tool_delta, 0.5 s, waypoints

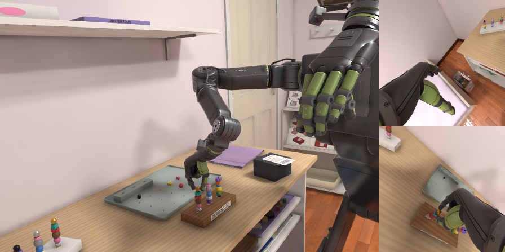R -2 396 872, -1 100 -1, -79 0 61, 9, tips 14 30 124, 17 62 126, 7 45 72, -10 41 64, -21 41 57. L 213 108 458, 0 100 0, 85 0 53, 96, tips 15 12 123, 21 -106 124, 4 -106 125, -13 -107 122, -28 -104 102. Base. Camera 511, -2 22 97, 100 7 0

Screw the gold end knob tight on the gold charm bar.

R500500500500500500491t496514499i506487498m500500500l500500500 L500500500500500500500 B500500500
